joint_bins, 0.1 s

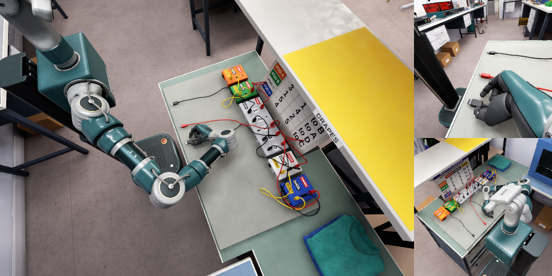R joints 58 64 -84 91 128 -83 -57, 337 -223 854, -66 4 -75, 6 100 0, 13, tips 15 27 124, 15 67 126, 6 44 74, -10 40 66, -22 39 59. Torso joints 704. Base. Camera 324 -592 1723, 9 37 -92, 93 -35 -5

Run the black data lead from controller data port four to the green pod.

127 128 128 128 128 129 127 34 128 128 128 128 128 128 128 128 128 128 128 128 128 128 128 128 128 128 128
